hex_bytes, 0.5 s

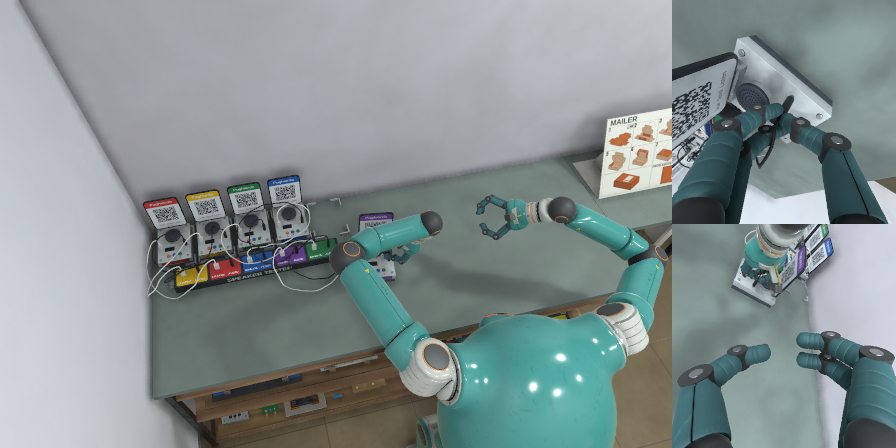R 419 1143 861, -78 55 29, -18 -64 74, 25, tips 0 -22 129, 12 20 131, -12 20 131. L 163 1302 834, -41 90 12, 53 34 -77, 0, tips 0 4 144, 12 -9 147, -12 -1 145. Base. Camera 1388, -1 80 59, 100 1 0

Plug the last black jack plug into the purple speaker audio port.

800800800800800800CD480080080080080080080080080080C832865800800800FFF800800800800800800800800800800800800
